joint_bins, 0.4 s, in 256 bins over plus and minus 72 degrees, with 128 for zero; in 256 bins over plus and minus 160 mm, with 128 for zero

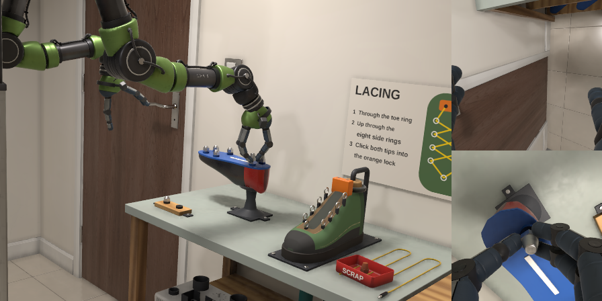R joints -11 15 74 -18 -53 -152, 616 -147 966, 0 0 -100, -98 20 0, 9, tips 0 -13 145, 12 14 146, -12 13 146. L joints 9 -24 126 0 -110 0, 362 264 1037, 53 8 -85, -84 -13 -53, 126, tips 0 75 145, 12 -74 147, -12 -74 147. Torso joints 845. Base. Camera -214 -1496 1287, 47 86 -19, 88 -47 6

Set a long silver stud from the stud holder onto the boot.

128 128 126 128 130 129 0 128 128 128 128 128 128 128 128 128 128 128 128 128 128 128 255 128 128 128 128 128 128 128 128 128 128 128 128 128
